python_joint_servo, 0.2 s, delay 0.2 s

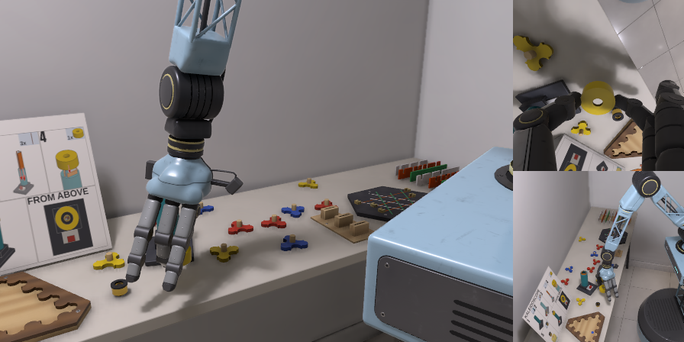R joints -6 36 1 125 23 12 -136, 609 90 68, 12 11 -99, -51 86 4, 47, tips 0 -37 175, 30 102 174, 0 33 177, -30 102 173. Torso joints 484. Camera 39 507 424, 64 -71 -30, -75 -66 -2
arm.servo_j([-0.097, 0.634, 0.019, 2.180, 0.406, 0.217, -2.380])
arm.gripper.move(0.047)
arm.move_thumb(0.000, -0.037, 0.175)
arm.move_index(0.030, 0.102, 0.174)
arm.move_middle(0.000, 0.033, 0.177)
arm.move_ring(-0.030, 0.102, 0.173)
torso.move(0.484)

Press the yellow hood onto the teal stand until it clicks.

arm.servo_j([-0.102, 0.629, 0.014, 2.180, 0.406, 0.223, -2.379])
arm.gripper.move(0.032)
arm.move_thumb(0.000, -0.009, 0.166)
arm.move_index(0.030, 0.108, 0.169)
arm.move_middle(0.000, -0.008, 0.160)
arm.move_ring(-0.030, 0.098, 0.176)
